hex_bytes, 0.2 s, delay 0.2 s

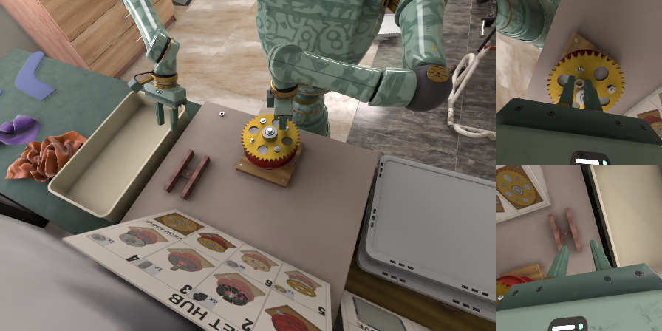R -296 568 476, -22 90 -39, -87 0 49, 40. L 50 588 472, 0 100 0, -11 0 -99, 18. Base. Camera 755, -8 87 49, 100 9 0

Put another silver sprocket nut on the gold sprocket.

800800800800800800A228647FE83E800800800FF6800800800
